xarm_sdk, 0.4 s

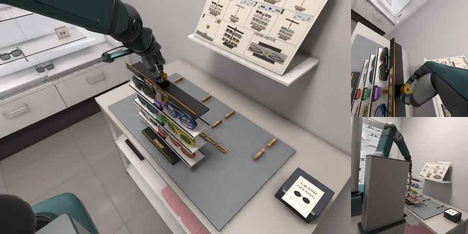R 254 -476 344, -22 -21 -95, 71 -71 -1, 14, tips 14 26 124, 16 65 125, 6 43 71. Base. Camera -196 -159 712, 54 -44 -71, -66 -75 -3
arm.set_servo_cartesian([254.3, -476.5, 344.2, -179.3, 17.8, 45.1])
arm.set_gripper_position(121)
arm.move_thumb(14.3, 25.6, 123.9)
arm.move_index(16.3, 65.3, 125.1)
arm.move_middle(6.0, 43.2, 70.8)
base.move(0.0, 0.0, 0.0)

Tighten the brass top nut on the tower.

arm.set_servo_cartesian([251.9, -478.0, 345.0, -179.8, -8.8, 8.2])
arm.set_gripper_position(1)
arm.move_thumb(16.2, 38.5, 120.9)
arm.move_index(17.4, 54.5, 122.3)
arm.move_middle(6.0, 43.3, 66.8)
base.move(-0.2, 0.0, 0.0)
